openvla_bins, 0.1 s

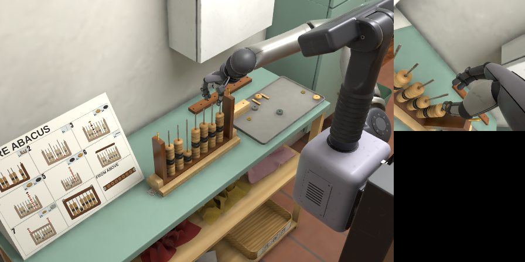R 49 -97 1411, 0 75 66, -69 -48 54, 31, tips 13 17 105, 20 61 106, 6 61 105, -8 35 51. Base. Camera 1086, 0 -75 -66

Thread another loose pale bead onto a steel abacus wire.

136 122 132 128 128 128 103 128 128 128 128 128 128 128 128 128 128 128 129 128 128 128
